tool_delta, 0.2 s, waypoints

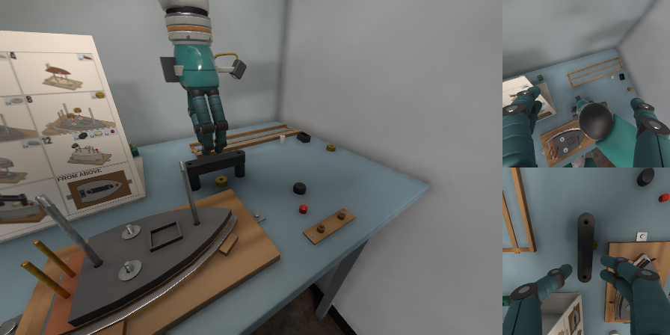R -84 125 295, 0 100 0, 53 0 -85, 40, tips 0 -29 145, 12 28 147, -12 28 146. L -122 -179 326, 9 86 50, 98 -16 10, 126, tips 0 75 145, 12 -74 147, -12 -74 147. Base. Head -8 32. Camera 224, 0 53 85, 100 0 0

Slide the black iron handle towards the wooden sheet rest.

R503497499500500509500t500500500i500500499m500500500 L500500500 B500500500 E500500
